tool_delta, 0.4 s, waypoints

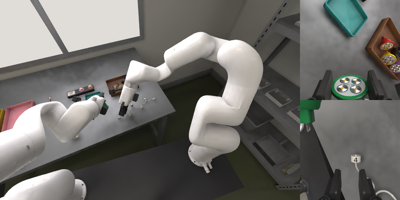R -151 639 381, -33 76 -56, 14 63 77, 25. L -266 585 384, -12 77 63, 37 -55 75, 48. Camera 696, 0 81 58, 100 0 0

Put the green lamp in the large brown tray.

R474513402500500500540 L535579555502504528491
